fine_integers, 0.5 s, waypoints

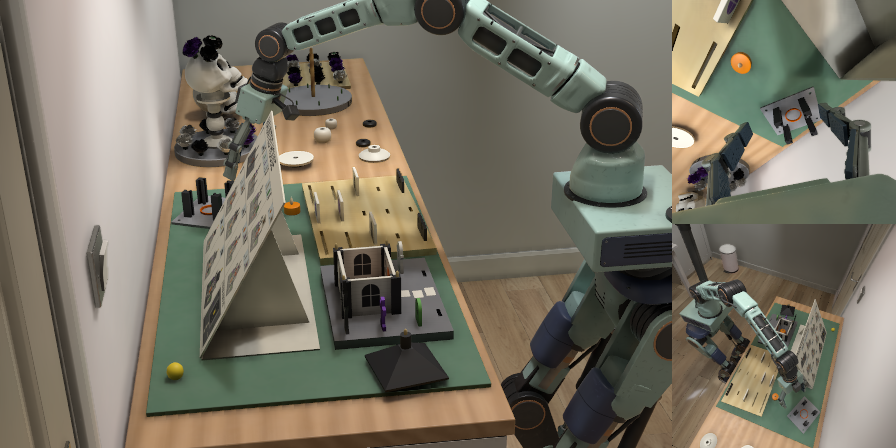R 698 -301 131, 29 -13 -95, 51 86 3, 112. Base. Camera 637 1653 918, -6 -90 -43, -100 8 -4
69755,-30070,13052,7513,27211,-748,11201,0,0,0

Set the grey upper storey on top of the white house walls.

74774,-30829,11013,5589,27121,-1118,11201,-44,27,3
